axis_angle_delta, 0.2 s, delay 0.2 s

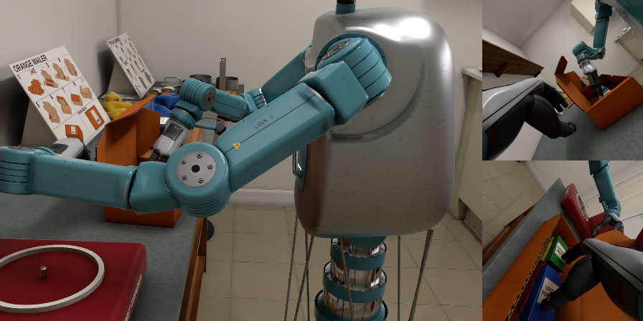R 477 -14 857, 35 -5 -93, 21 98 2, 89, tips 15 -5 125, 21 98 126, 4 98 125. L 572 192 929, 2 -61 -80, -4 79 -61, 33, tips 15 -22 124, 21 -70 126, 4 -70 126. Base. Camera 157 1103 1317, 10 -94 -33, -99 -12 4

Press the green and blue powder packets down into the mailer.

right position: 0.0 0.0 -0.1; gripper: 8.8; thumb: 0.1 0.1 0.0; index: 0.0 0.0 0.0; middle: 0.0 0.0 0.0
left position: -2.4 -1.1 -0.5; rotation: -0.59 -0.13 0.80 2.3; gripper: 3.0; thumb: 0.0 -0.3 0.0; index: 0.0 0.1 0.0; middle: 0.0 0.1 0.0
base: 0.0 0.0 0.0
